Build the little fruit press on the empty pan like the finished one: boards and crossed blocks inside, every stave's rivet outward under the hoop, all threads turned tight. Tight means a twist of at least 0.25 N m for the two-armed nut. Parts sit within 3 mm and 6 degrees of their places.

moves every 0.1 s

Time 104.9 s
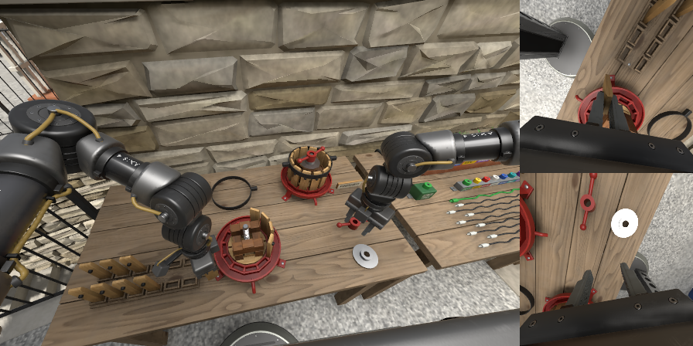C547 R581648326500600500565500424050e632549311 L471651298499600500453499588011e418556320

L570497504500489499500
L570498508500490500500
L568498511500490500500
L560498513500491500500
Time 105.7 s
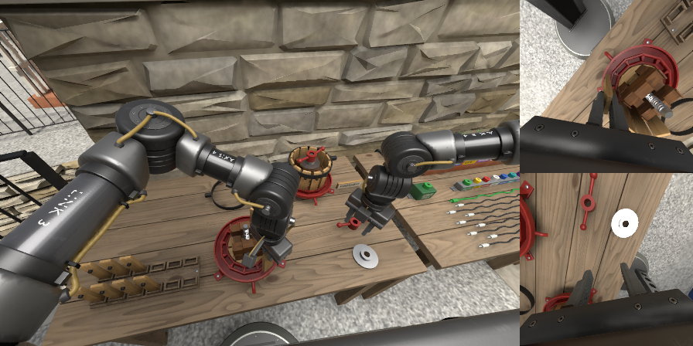C547 R581648326500600500565500424050e632549311 L512649304499600499436500577011e458556320

hold
L500500500
hold
hold
L493501507
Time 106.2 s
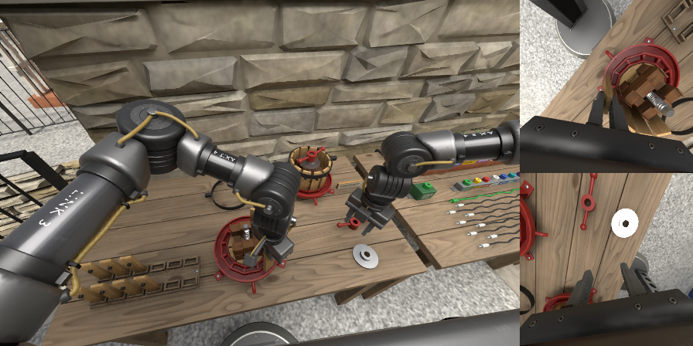C547 R581648326500600500565500424050e632549311 L512649304500600499436500577011e459556320

L488502513
L487503514
L490505510
L495508506
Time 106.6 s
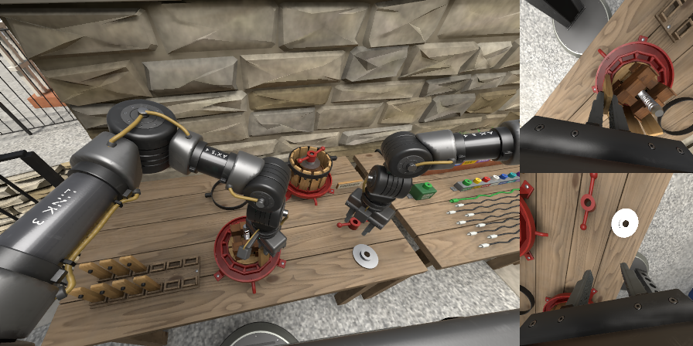C547 R581648326500600500565500424050e632549311 L508651309500600499436501577011e454556321

L499511502
L500513500
L500514500
L500514500
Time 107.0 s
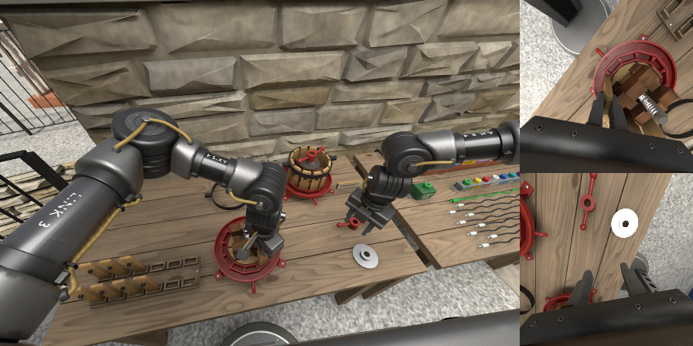C547 R581648326499600500565500424050e632549311 L507656310499600499436500577011e454560321

L500513500
L500509500
L500503500
hold
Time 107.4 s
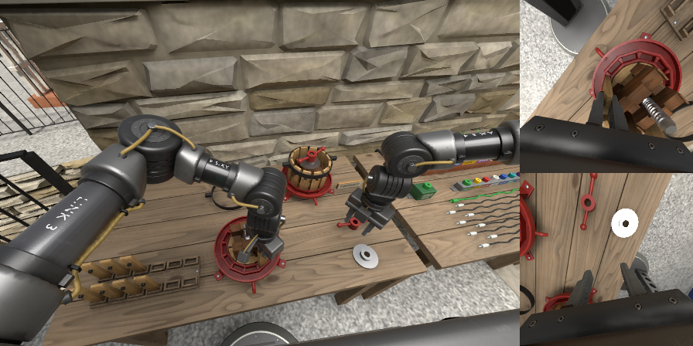C547 R581648326500600500565500424050e632549311 L507659310500600499436500577011e454563320

hold
L500501500500500500513
hold
hold
hold
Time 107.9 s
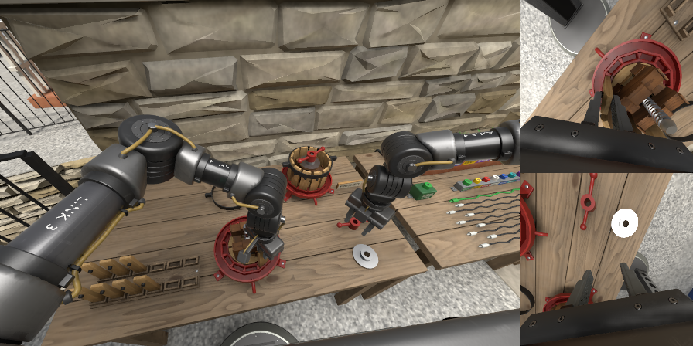C547 R581648326500600500565500424050e632549311 L507659310499600499436500577024e455563320

L500498500
L500491500
L498483500
Re500499500 L492474499500501500500e492477502
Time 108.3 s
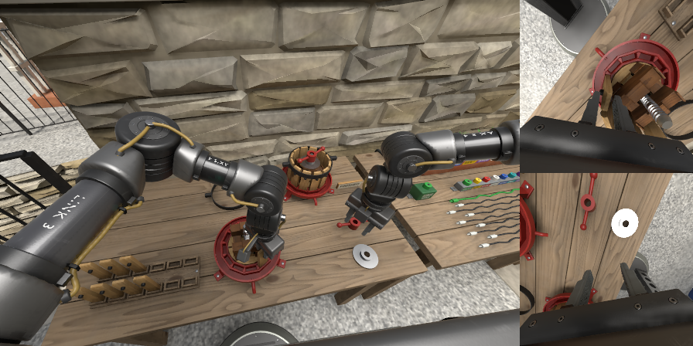C547 R581648326500600500565500424050e632549311 L507656310499600499436500577024e454561321

L483470496500503500509
L465481493500506500500
L446497490500508500500
L435507488500510500500
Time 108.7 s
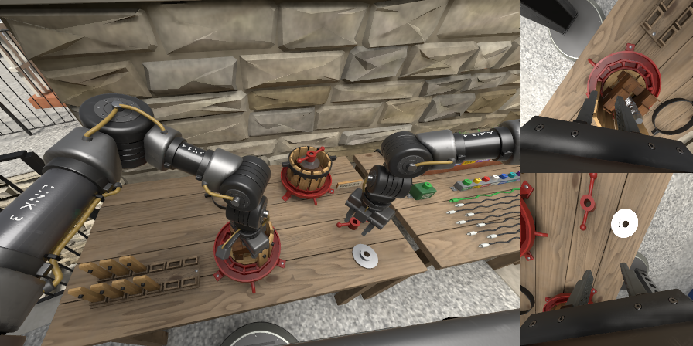C547 R581648326499600500565500424050e631549311 L497649308499600500440500580033e441554322

L433509488500510500500e440502497
L435509488500510500500e440501493
L436508487500510500500
L436507487499511501500
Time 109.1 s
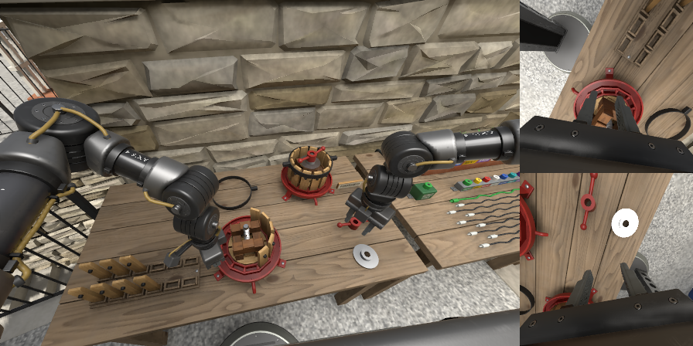C547 R581648326499600500565500424050e632548311 L468652303500600500454500589033e417555319

L436508487499511501500
L435509488500510500500
L435509488500510500500
L435508488500510500500e432503456
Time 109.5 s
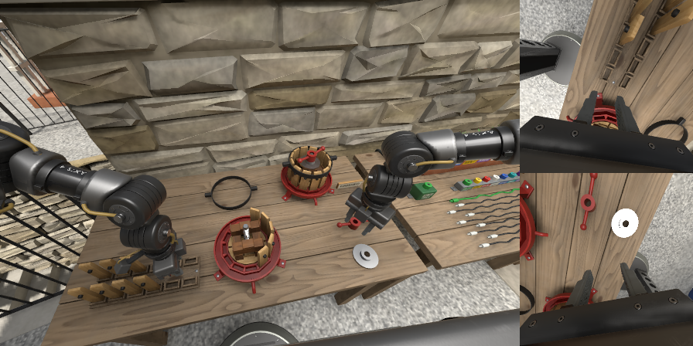C547 R581648326499600500565500424050e632548311 L446655299500600500465500594033e389558308

L437507488500510500500e436500451
L446506489500509500500
L457505491500508501500
L470504494500505501500
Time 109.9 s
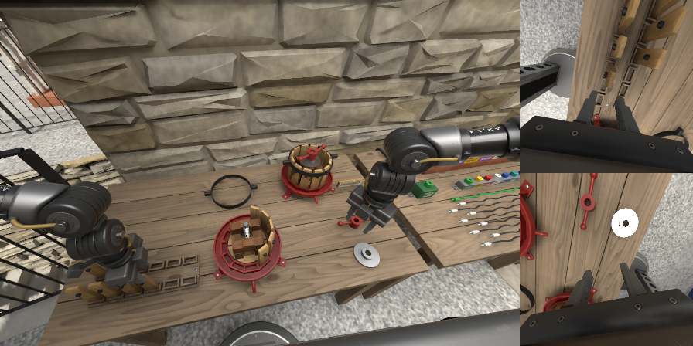C547 R581645326499600500565500424050e633547311 L420655294500600500479500598033e368556290

L481503497500503500500
L490501499
hold
L500500500
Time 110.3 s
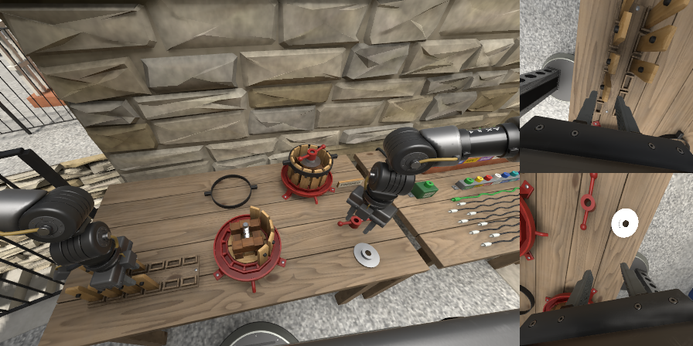C547 R581645326499600500565500424050e632547311 L415656293500600500482500598033e362557283

hold
hold
L500506500
L500512500
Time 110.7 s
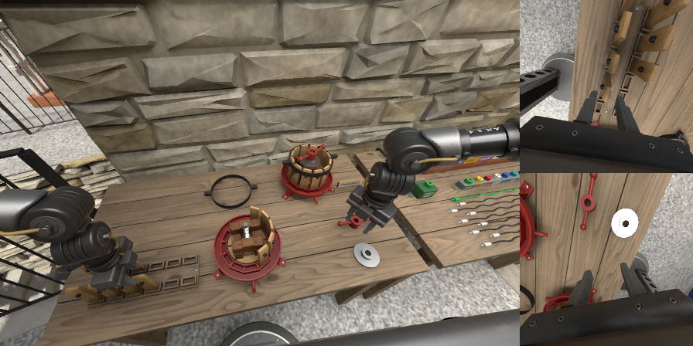C547 R581645326500600500565500424050e632547311 L415656293500600500482500598033e363557283

L501519500
L501522501500501501500
L501519501
L501513501e502506503
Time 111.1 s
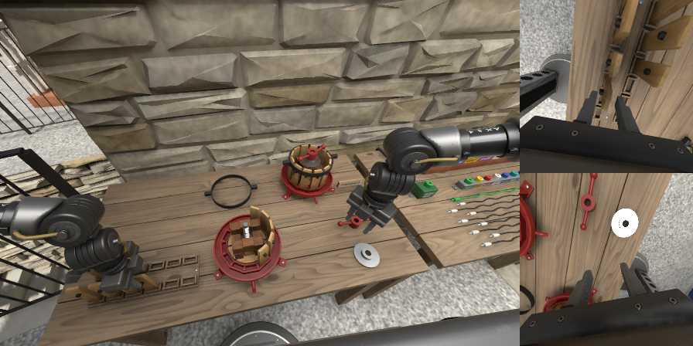C547 R581645326500600500565500424050e632547311 L415664293500600500483500598033e364563285

L500507500
L500502500
hold
L500499500500500500467
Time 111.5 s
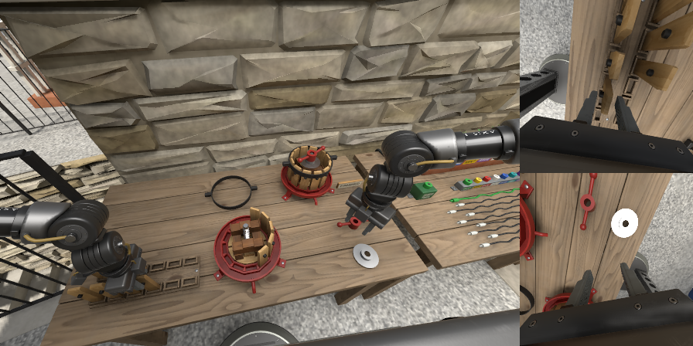C547 R581647326500600500565500424050e632548311 L415668293499600500483500598033e365566286

hold
hold
hold
hold
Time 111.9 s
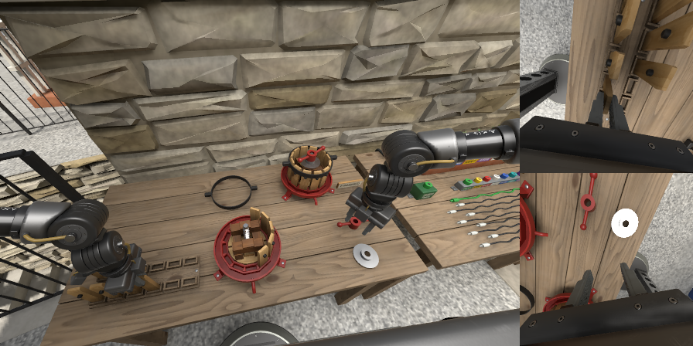C547 R581647326500600500565500424050e632548311 L415668293499600500483500598011e365566285

hold
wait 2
L500491500
L501480501500501500500
L506466505500506499500
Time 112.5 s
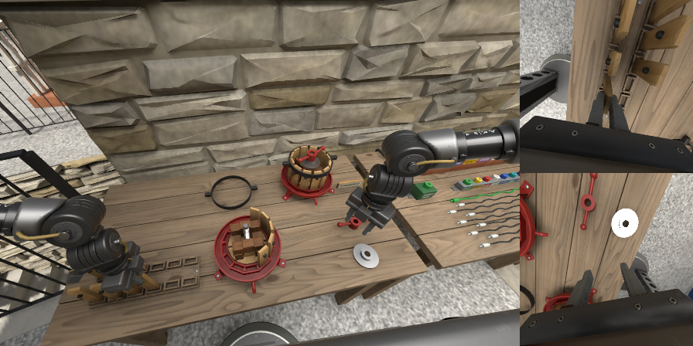C547 R581647326500600500565500424050e632548311 L416665293499600500483500599011e364563285

L512459509500514500500
L523469519500528500500e521476526
L533484528499541501500e535485538
L539495533499548500500e541491540
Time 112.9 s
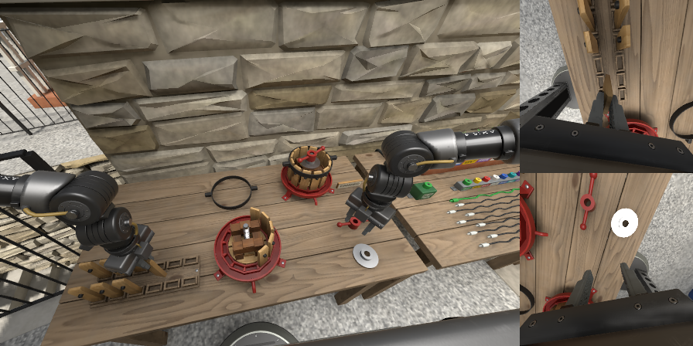C547 R581647326500600500565500424050e632548312 L426653302499600500527501596011e372554294

L541497534500549500500e539496535
L540497534500549499500e540496531
L539496532500548500500e539495528
L540495533501549500500e541493526
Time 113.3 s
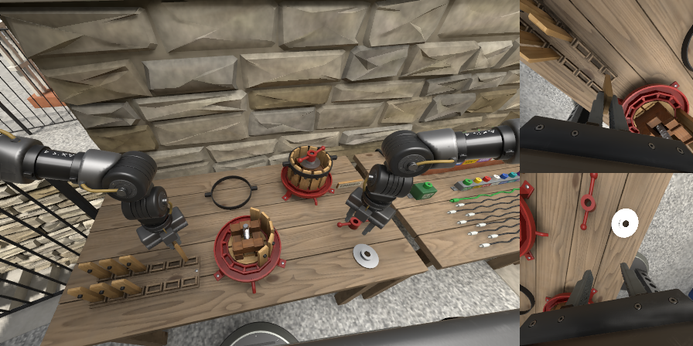C547 R581647326500600500565500424050e632548311 L442651315499600500581501558011e388552307

L540497532501549500500e542495523
L540497533500549500500e540494520
L540496534500550499500e544491518
L540496534500550499500e545491516
